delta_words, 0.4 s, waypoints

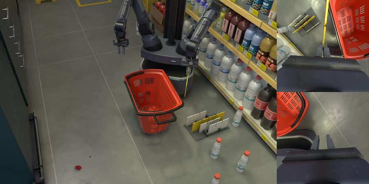R -132 1180 1821, 0 100 0, -97 0 25, 24. L 354 1171 1539, 0 100 0, -97 0 22, 3. Base. Camera 1664, 0 66 75, 100 0 0

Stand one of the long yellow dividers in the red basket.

R right 0 L left 151 up 4 near 3 ccw 22 close 3 B500500500
